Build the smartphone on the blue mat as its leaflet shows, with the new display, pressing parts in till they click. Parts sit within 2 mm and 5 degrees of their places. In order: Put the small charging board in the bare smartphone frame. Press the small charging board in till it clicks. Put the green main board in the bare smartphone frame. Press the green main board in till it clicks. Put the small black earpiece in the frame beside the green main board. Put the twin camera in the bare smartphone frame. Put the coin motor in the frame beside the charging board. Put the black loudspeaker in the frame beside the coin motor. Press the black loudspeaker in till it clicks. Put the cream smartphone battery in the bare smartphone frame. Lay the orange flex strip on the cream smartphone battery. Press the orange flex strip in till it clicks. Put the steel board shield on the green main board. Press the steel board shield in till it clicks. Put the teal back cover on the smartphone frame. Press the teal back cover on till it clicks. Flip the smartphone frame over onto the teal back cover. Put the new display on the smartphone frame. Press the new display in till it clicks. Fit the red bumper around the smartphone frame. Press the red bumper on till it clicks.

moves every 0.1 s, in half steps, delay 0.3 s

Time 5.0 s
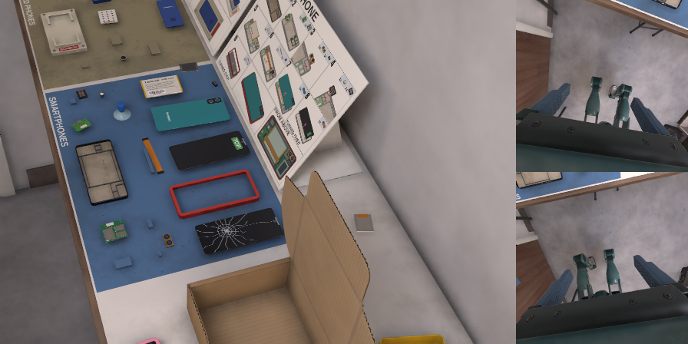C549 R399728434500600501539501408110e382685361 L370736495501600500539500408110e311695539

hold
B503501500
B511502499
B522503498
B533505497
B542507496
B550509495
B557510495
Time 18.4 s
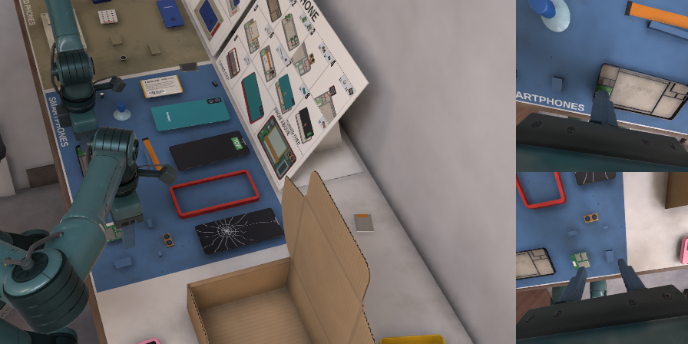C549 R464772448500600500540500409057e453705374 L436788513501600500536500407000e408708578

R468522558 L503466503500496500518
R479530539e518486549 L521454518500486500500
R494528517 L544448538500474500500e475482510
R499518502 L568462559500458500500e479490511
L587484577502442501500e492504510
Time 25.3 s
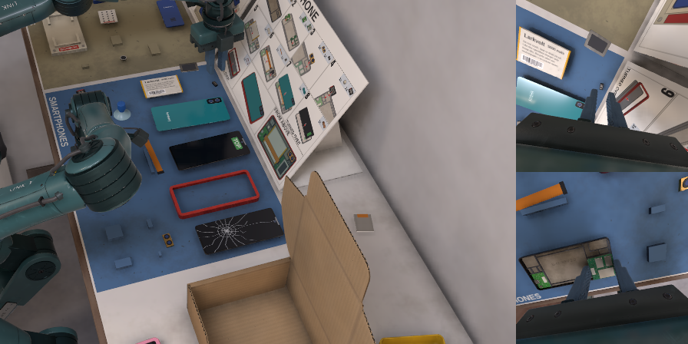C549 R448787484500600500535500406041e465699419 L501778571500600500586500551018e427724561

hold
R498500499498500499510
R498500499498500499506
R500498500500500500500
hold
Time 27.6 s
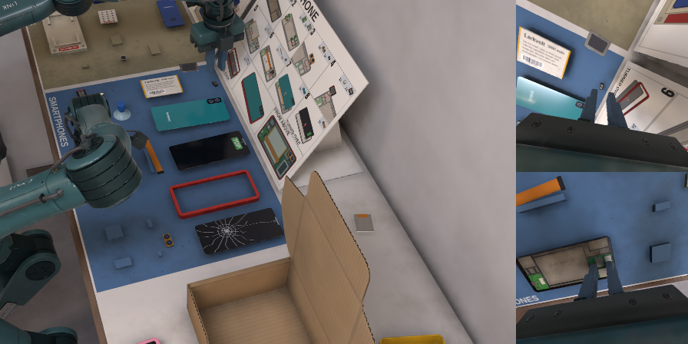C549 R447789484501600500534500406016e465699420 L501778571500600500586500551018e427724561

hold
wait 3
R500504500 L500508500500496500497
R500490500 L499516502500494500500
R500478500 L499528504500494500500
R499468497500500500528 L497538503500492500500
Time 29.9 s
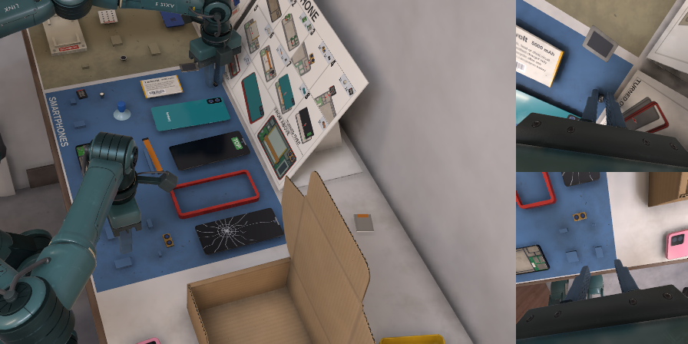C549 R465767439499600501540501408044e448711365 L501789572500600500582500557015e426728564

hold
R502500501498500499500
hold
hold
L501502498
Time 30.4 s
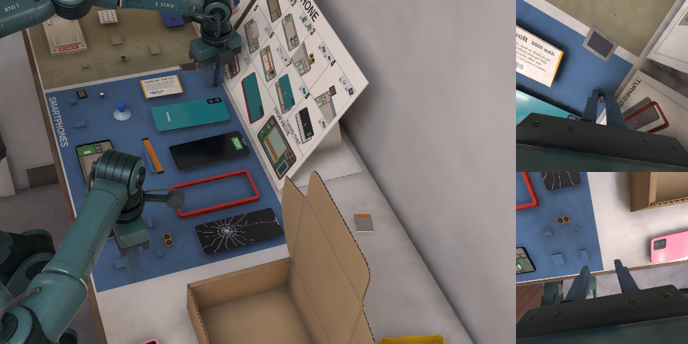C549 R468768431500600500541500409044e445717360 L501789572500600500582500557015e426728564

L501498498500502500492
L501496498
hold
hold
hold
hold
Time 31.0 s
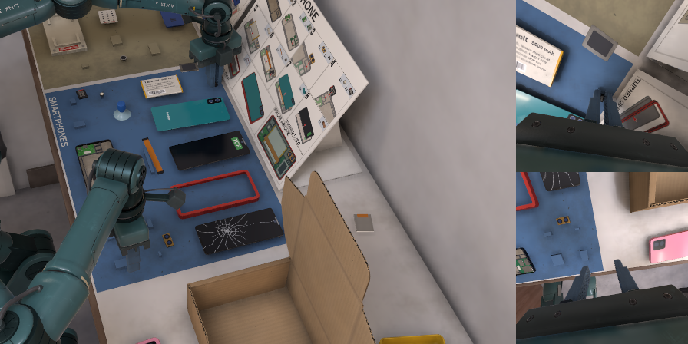C549 R469768431500600500541500409044e445716360 L501789572500600500583500556007e426728564

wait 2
L502488501
L499472497
L492450486
L481438472500502500500
L466448443500504500500e466436522
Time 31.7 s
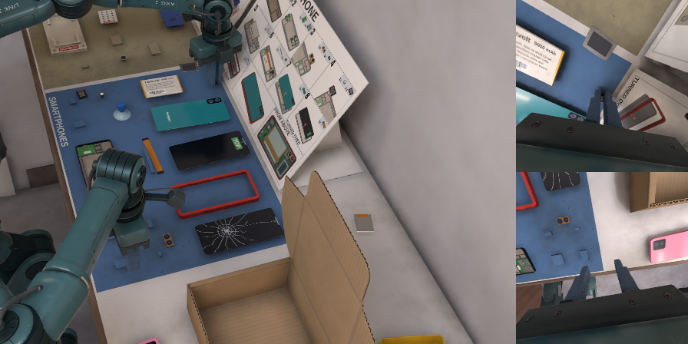C549 R469768432500600500541500409044e445716360 L501787572500600500583500556007e426727563

L450470415499506502500e462436522
L443486402499508502500e463446518
R500500500 L439496399497510501500
L438500398497510501500
L440500397499510502500
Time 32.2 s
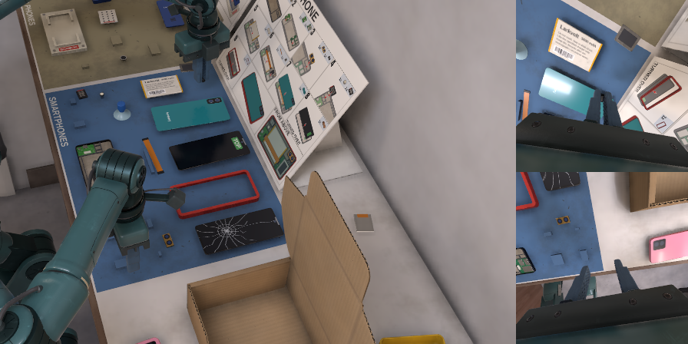C549 R469767432500600500541500409044e445716361 L491775554500600501585499552007e418711569

L440500397500510500500
L440500397498510499500e497470480
L440500397497510501500e502472473
L440500397499510502500e507474464
L442502397499510502500
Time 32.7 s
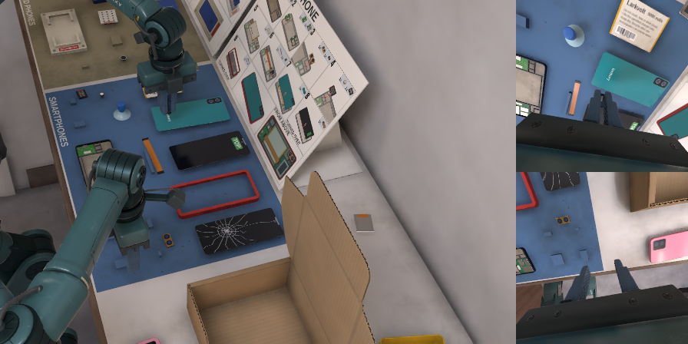C549 R469768431500600500541500409044e445716360 L474775527501600500590499544007e414702567

L443502402499510502500
L452512418500508500500
L463524439500506500500
L481528465
L492526486497502501500
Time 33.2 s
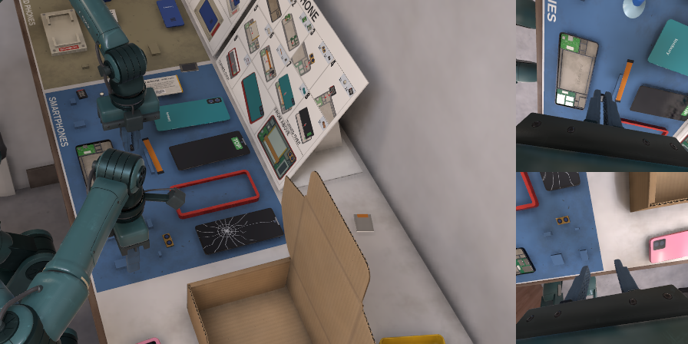C549 R469768431500600500541500409044e445716361 L459776500500600501593500536007e416696557

L498516499
hold
hold
hold
L500500500
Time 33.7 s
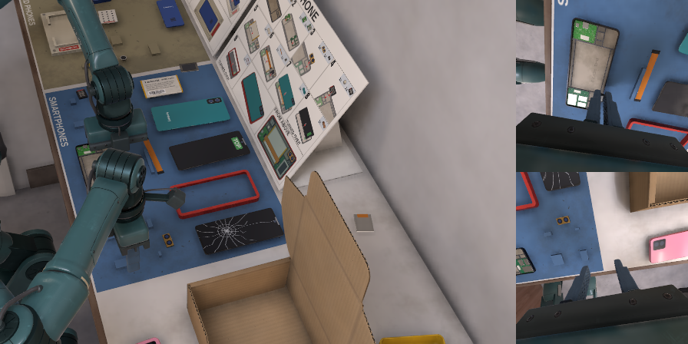C549 R469768432500600500541500409044e445717361 L456781496500600500594500534007e419698554

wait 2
L499504485
L499510468
L497518456
L496524454e519504456
L497524463
L499520478
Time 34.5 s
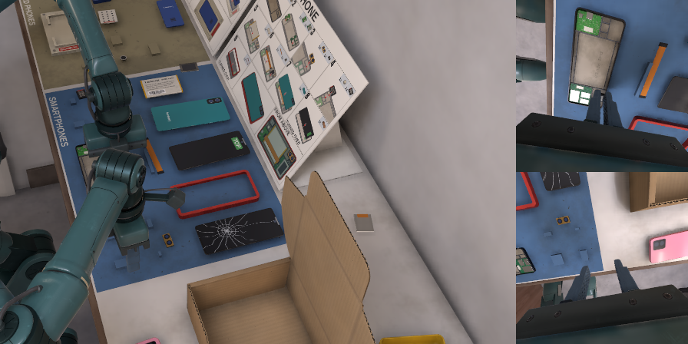C549 R469768431500600500541500409044e445717360 L456783490500600500594500534007e421699550

L499514491
L501510498
hold
hold
hold
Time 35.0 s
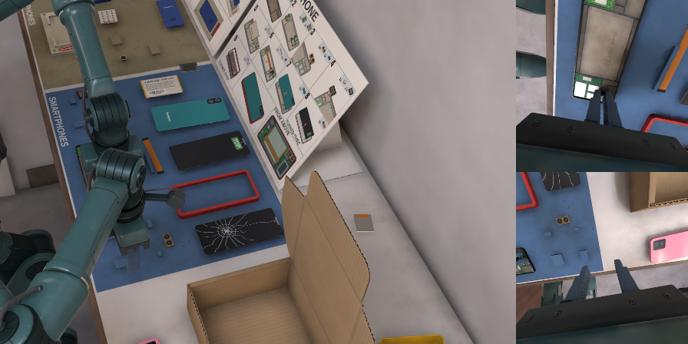C549 R469768432500600500541500409044e445717361 L455788484500600500594500534007e424700544

hold
hold
hold
L500504500500500500506
hold
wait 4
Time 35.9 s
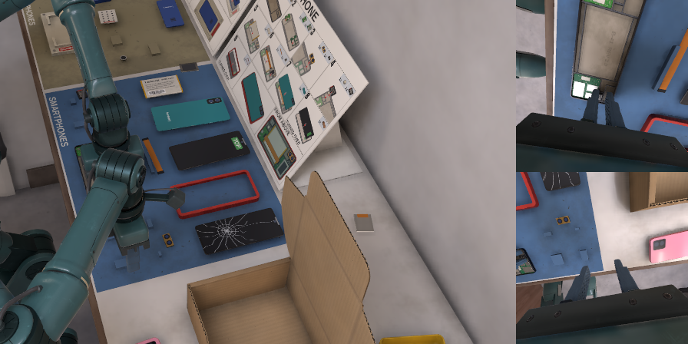C549 R469768431500600500541500409044e445717360 L456788484500600500594500534013e424700544

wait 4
R508500514 L499490502
R516500532 L498472506500500500511
R530500556e534458551 L495450524
R540500577e545450574 L488440549
R546508589e553458588 L482454583
R546518589e551474587 L476478611
R535538566e540494566 L471494624
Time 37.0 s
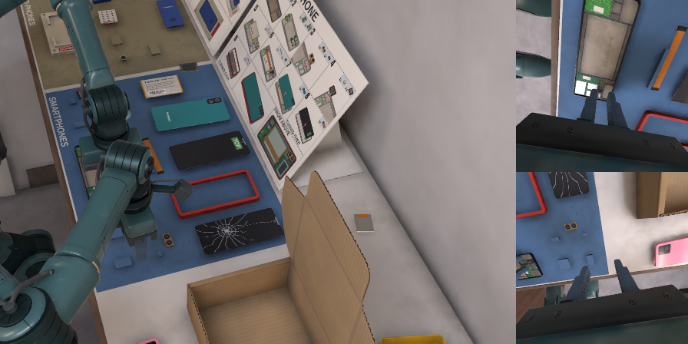C549 R474768440500600499541500409044e452709371 L455780488500600500594500534024e419696550

R521550540 L470498626
R511544517 L470500626
R504530506 L472500626e416518582
R500514500 L473500624e413522572
R498504499 L473500620
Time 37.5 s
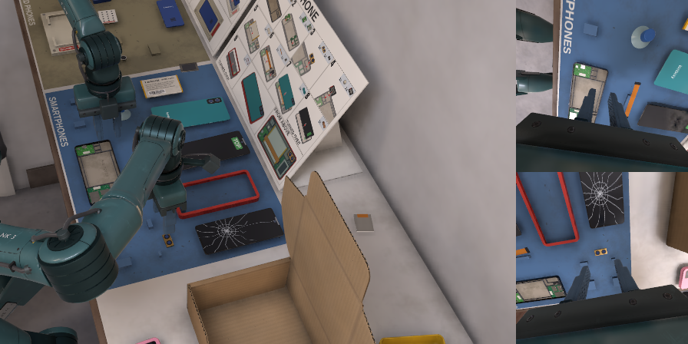C549 R482775457500600499541499409044e461706387 L449775515500600499594500534024e405695571

R500500500 L476502604e426546560
L482506583e445546546
L489512552
L497516526
L499512508
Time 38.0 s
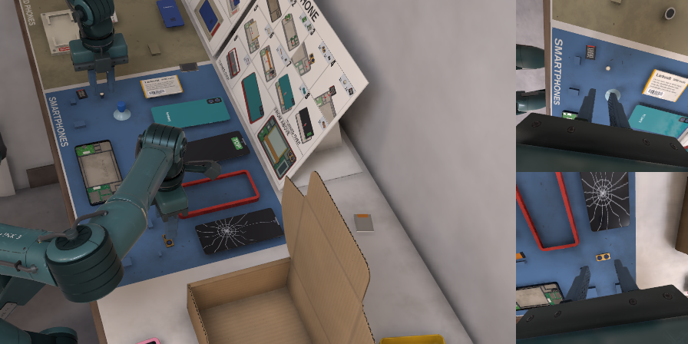C549 R482779458500600500541500409044e462708387 L440776550500600499594500534024e380707594

hold
L500500500
hold
R500502500
R500508500
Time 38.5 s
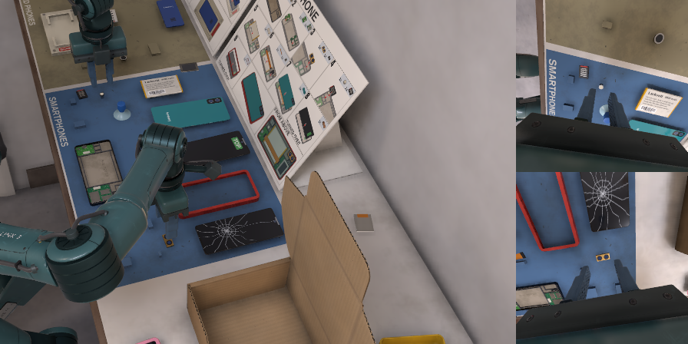C549 R483779458500600500541500409044e462708387 L439778555500600500594500534024e378709595

R503516499500502500500
R503528499500504500500
R503540499
R501542498500502500500
R501536498
R502524501
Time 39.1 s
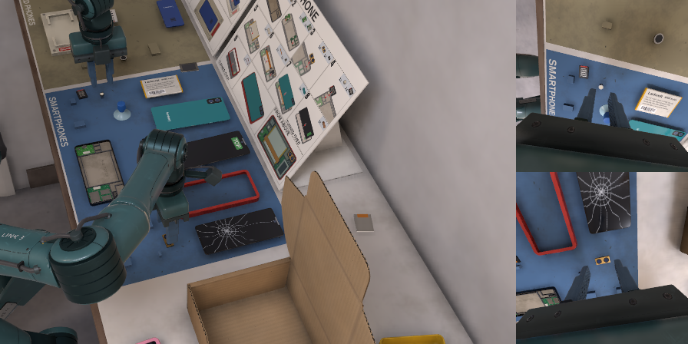C549 R483784458500600500539500408044e463709388 L440778555500600500594500534024e378709595

R500516500
Re499496502
hold
hold
hold
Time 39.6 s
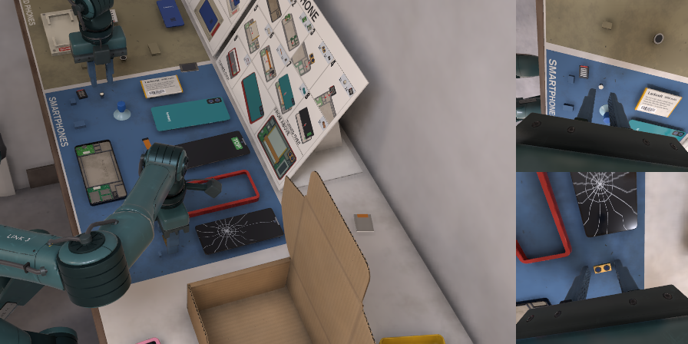C549 R483790457500600500539500408044e465712388 L439778555500600500594500534024e378708595

hold
R500500500
R501496498500500500482
hold
R500498500
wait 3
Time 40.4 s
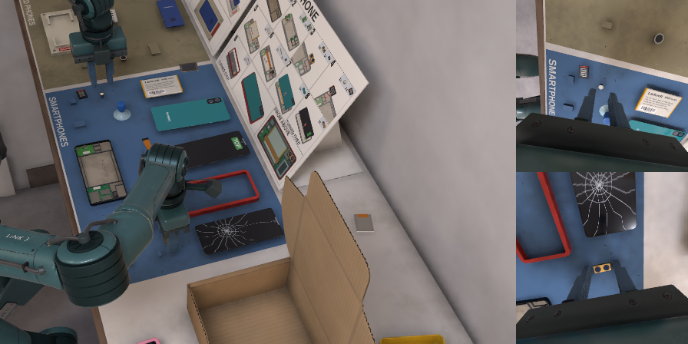C549 R483790457500600500538500408035e465712388 L439778555500600500594500534024e378709595

R500500500500500500497
R500500500500500500497
R500500500500500500497
R500500500500500500497
R500500500500500500497
R500500500500500500497
R500500500500500500497
R500498500500500500497
R500486500500500500497
R497470503500500500497
R486452516500502500497
R470440536500502500497
R448454560498502499500e501460549
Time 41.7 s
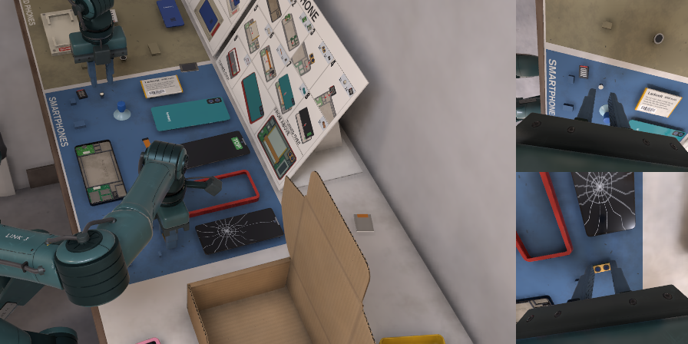C549 R483787458500600500538500408029e464711388 L440778555500600500594500534024e378709595

R433478577498502499500e508462571
R428494584500504500500e508470582
R429500582e506476581
R439508571502502501500e504486574 L500500500
R452516555502504501500e505494562
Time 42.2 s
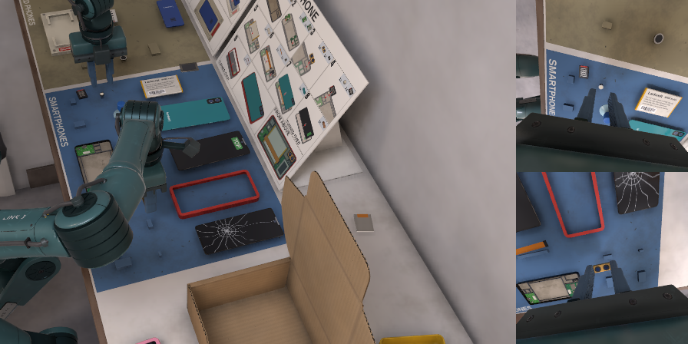C549 R469777474500600499536499407029e465702402 L440778555500600500594500534024e378709595

R474522531e505502538
R490522511
R497514501
hold
hold
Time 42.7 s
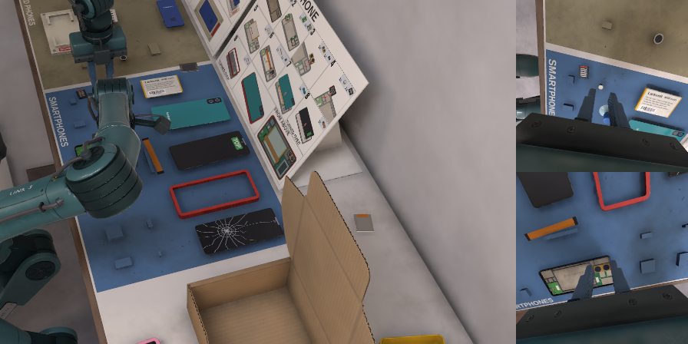C549 R458781486500600500534500406029e466700416 L440778555500600500594500534024e378708595

hold
R503500499500500500497
R502500501500500500497
R500500500500500500497
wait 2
R500500500500500500497
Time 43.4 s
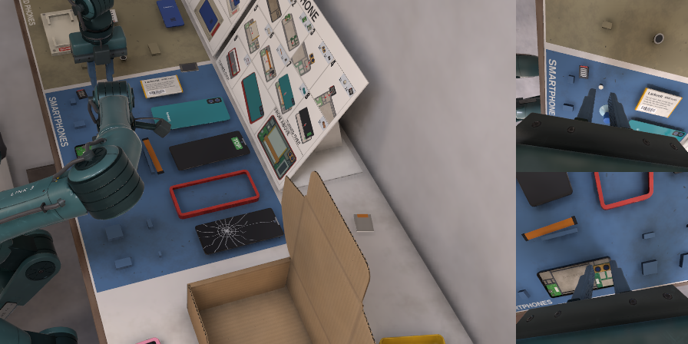C549 R458782487500600500534500406029e466700416 L440778555500600500594500534024e378708595

R500500500500500500497
R500500500500500500497
R500500500500500500497
R500500500500500500497
R500500500500500500497
R500500500500500500497
R500504500500500500497
R498508499500498500497
R496516500
R496520500500496500497
R496520500
R498518499500498500497
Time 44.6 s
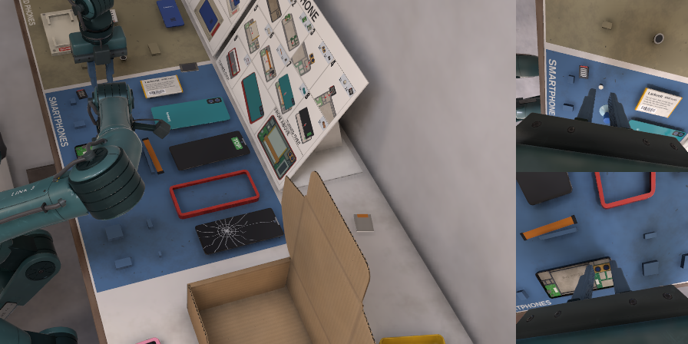C549 R458783486500600500535500406029e466701416 L440778555500600500594500534024e378708595

R500514500
R500508500
R502504501
hold
R502502501
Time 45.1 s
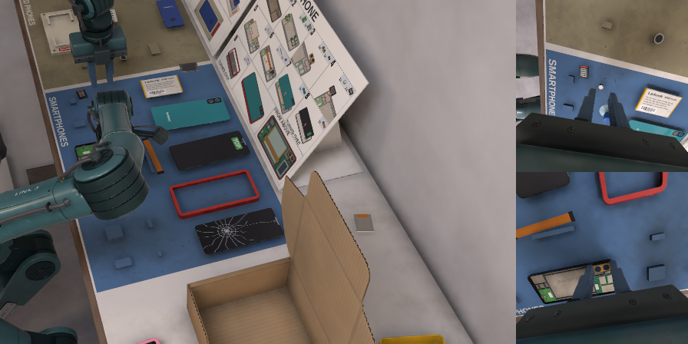C549 R457788487500600500536500407029e468703418 L440778555500600500594500534024e378708595

R502502501500500500510
R502502501500500500506
hold
hold
hold
hold
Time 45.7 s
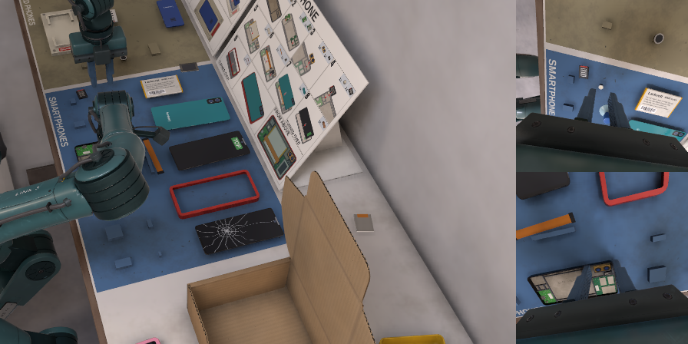C549 R458788487500600500537500407035e468703418 L440778555500600500594500534024e378708595

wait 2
R500488500 L500506500
R500470500500502500540 L498512499
R498442499500510500540e483472487 L496520500e500518506
R500418496500520500540e475460480 L496528500e500528511
R504402482500540500540e467454462 L497530501e503524510
R508402460500562500537e463454446 L500526500
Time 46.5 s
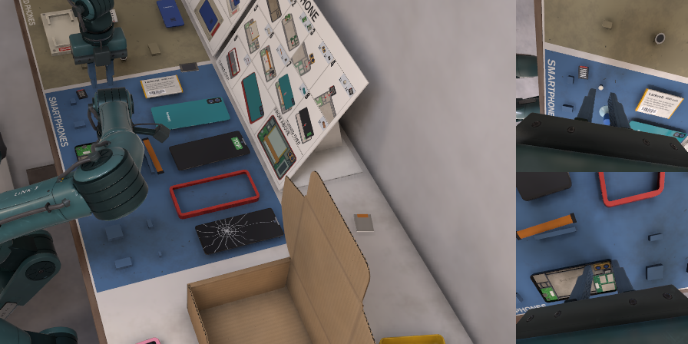C549 R458784487500600500535500406041e466700416 L439780555500600500594500534024e378710596

R515428426500574500500e462468420 L501518498
R520462399500580500500e461486398 L500510500501500498484
R525486386500584500500e460504389 L500504500
R525496381500584500500
R524500383498582499500e469548388 L500500500
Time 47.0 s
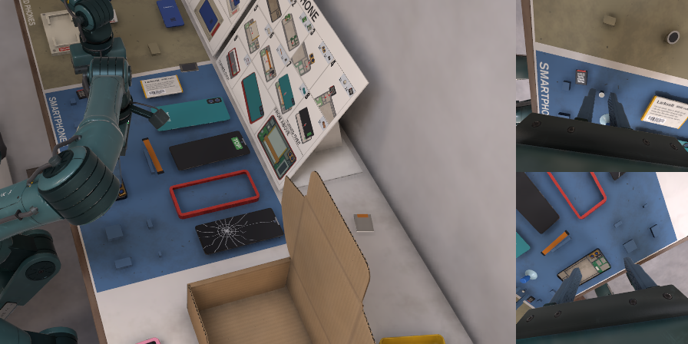C549 R460761475500600500485500401086e456691398 L439787555500600500594500534024e379714597

R525500388498580499500e475572395
R522502401498574499500e479576413
R519502420498562499500e479564435
R514502445497544501500
R508502467498526499500
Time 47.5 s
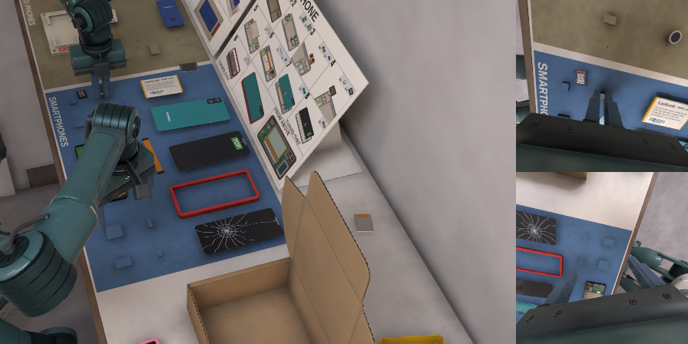C549 R467760444500600501420501440092e447705369 L439787555500600500594500534009e379714597

R504500484498512499500
hold
R502500501
hold
L500498500
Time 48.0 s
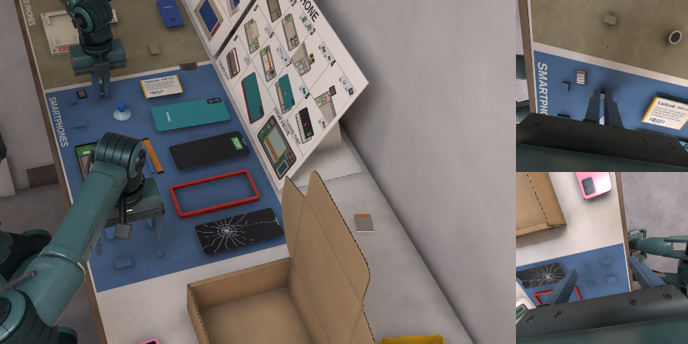C549 R469760433500600500406500466092e444711362 L439787555500600500594500534009e379714597

L501482498
L500464489
L501456456
L503458418
L504472393e565458456
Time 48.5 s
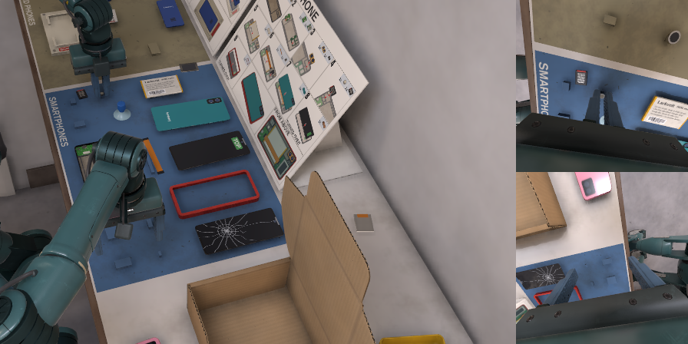C549 R469760433500600500406500466092e444711363 L439784555500600500594500534009e379713596

L501490381e577458443
L502504392e572468444
L502512413e561482450
L500518449e541496470
L499522478e521504489
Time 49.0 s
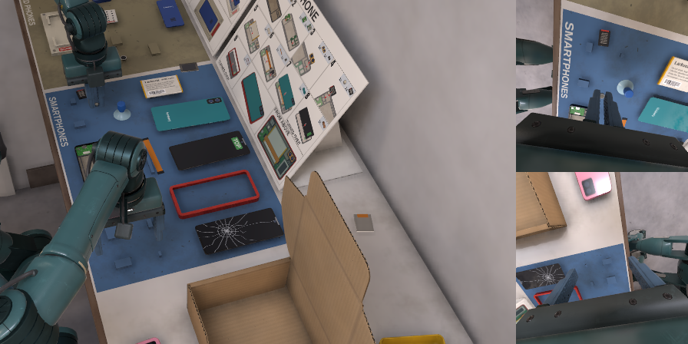C549 R469760433500600500406500466092e444711363 L440777529500600501594499534009e396703584

L500516494e508506496
Le503502499
hold
hold
hold
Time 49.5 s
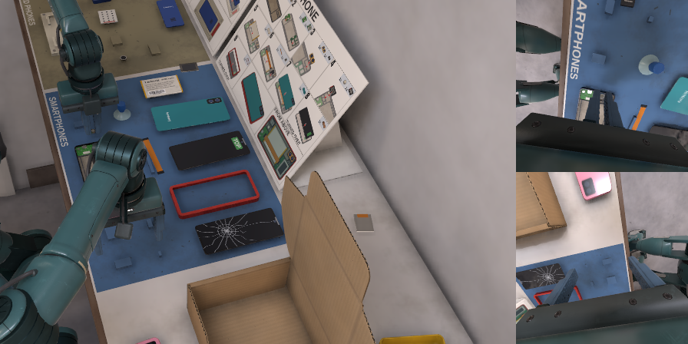C549 R469760433500600500406500466092e444711363 L440781520500600500594500534009e402702580

hold
hold
L502504494
L507508488
L510516480
L510522480
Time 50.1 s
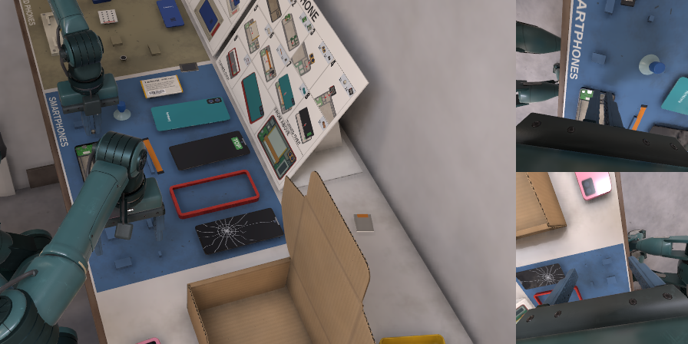C549 R469760433500600500406500466092e444711362 L440781519501600500594500534009e402702580

L507524486
L505520491
L501514496
L500508500
hold
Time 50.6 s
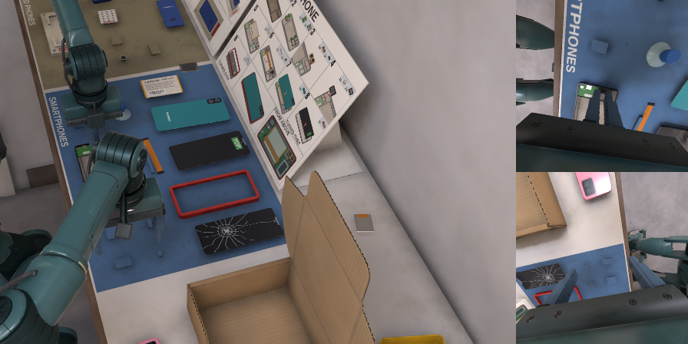C549 R469760433500600500406500466092e444711362 L442787515500600500594500534009e408704576

L500500500499500502506
hold
L500500500
hold
hold
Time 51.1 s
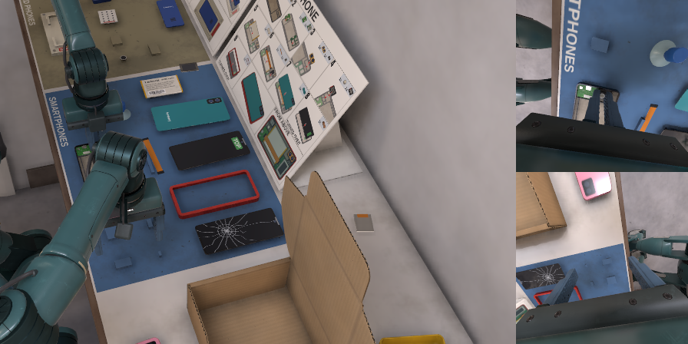C549 R469760433500600500406500466092e444711362 L442788515500600500594500534015e408705576

hold
L500494500
L500488500
hold
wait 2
L500500500500500500485
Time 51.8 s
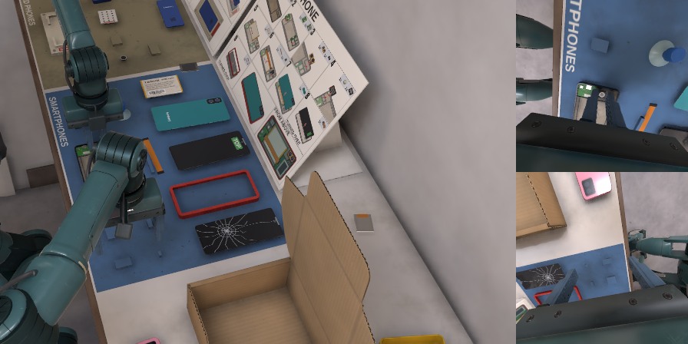C549 R469760433500600500406500466092e444711362 L442786515500600500594500534015e408704576

hold
hold
hold
L500502500
L500508500
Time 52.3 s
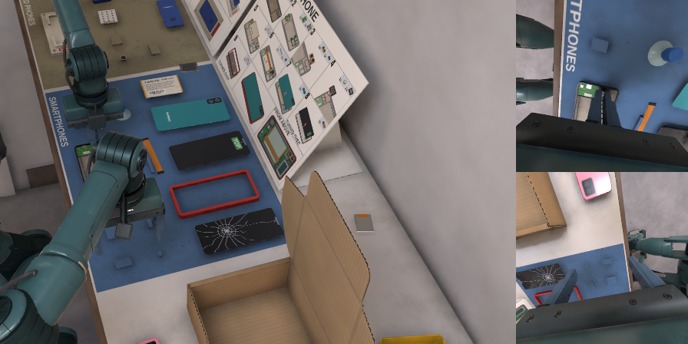C549 R469760433500600500406500466092e444711362 L442786515500600500594500534000e408704576

L500510500
L500506500
L500502500
L500502500
hold
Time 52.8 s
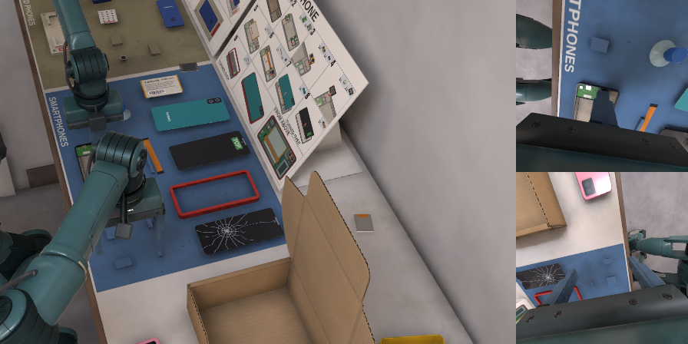C549 R469760433500600500406500466092e444711362 L442788515500600500594500534000e408705576

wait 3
L500492500
R499500497 L499482502500502500540
L497464508500508500500
R499500497 L493454519500518500500
R499500497 L487458542500536500500e453494534
L479470563500556500500e440508548
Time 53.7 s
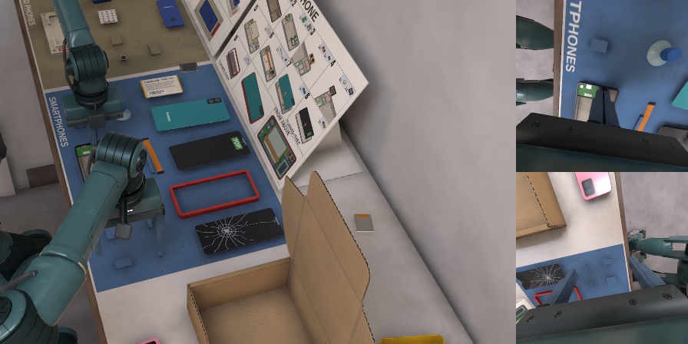C549 R469760433500600500406500466092e444711362 L442785515500600500594500533006e407704576

L475484574500570500500e434524557
L474494576500576500500e434534557
L476500576500580500500e434538550
L476500576500582500500e430536544
L475500574500582500500e430536538
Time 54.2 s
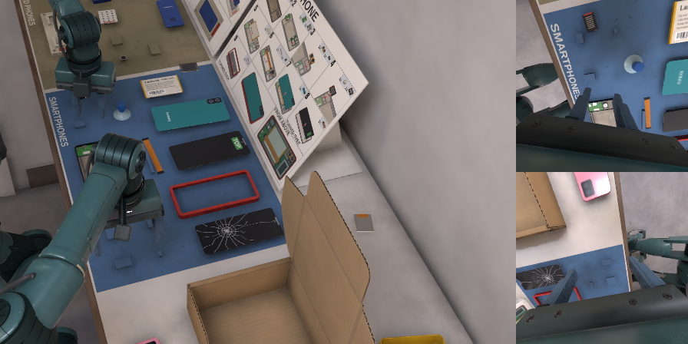C549 R469760432500600500406500466092e444712362 L437777530500600500599500487040e394705587

L475500572500580500500e433536531
L479502563500572500500e443532521
L484504549500560500500
L491508531502544501500
L494510515502526501500
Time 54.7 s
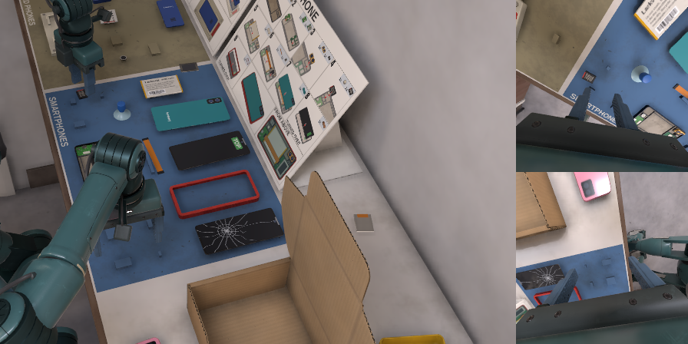C549 R469760432500600500406500466092e444712362 L430777552500600499559499419040e372718600

L498506506500512500500
hold
hold
hold
hold
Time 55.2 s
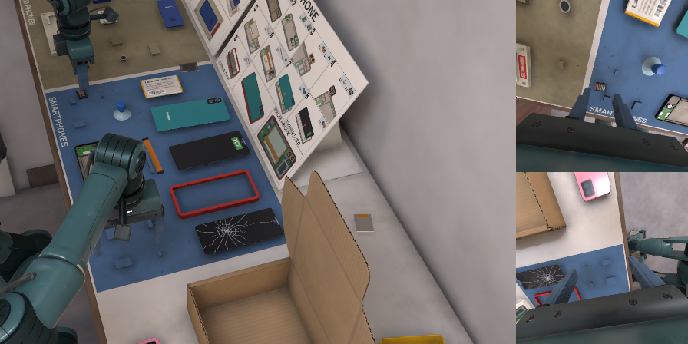C549 R469760432500600500406500466092e444712362 L428778556500600500539500408040e368721601

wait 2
L500506500500498500500
L498514499500496500500
L496526500500494500500
L496536500500494500500
L498536499500496500500
L498532499500496500500
L500522500
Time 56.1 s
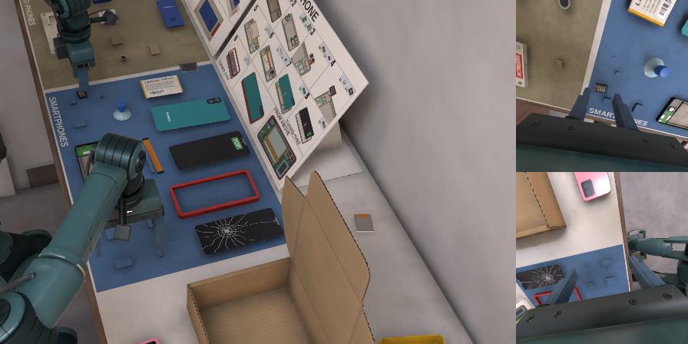C549 R469760432500600500406500466092e444712362 L428781556500600500541500409040e368722601

L499514502
hold
hold
L500500500500500500482
hold
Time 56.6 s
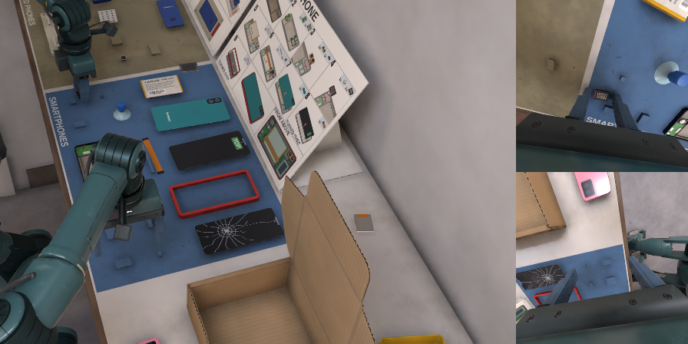C549 R469760432500600500406500466092e444712362 L427789556500600500544500410040e368724602

hold
hold
hold
hold
hold
